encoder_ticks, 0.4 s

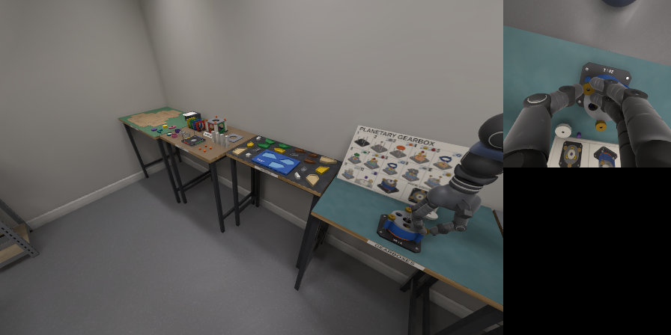R joints 17 119 -34 123 -63 15 64, 417 -687 98, 0 1 -100, 64 76 0, 11, tips 0 -18 176, 15 14 177, -15 16 178. Torso joints 579. Base. Camera 139 -25 614, 82 -15 -56, -18 -98 -1
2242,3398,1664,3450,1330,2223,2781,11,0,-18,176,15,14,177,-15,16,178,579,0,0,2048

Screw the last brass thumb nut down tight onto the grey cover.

2275,3371,1662,3451,1289,2209,3291,0,0,-13,175,15,12,177,-15,13,177,579,0,0,2048
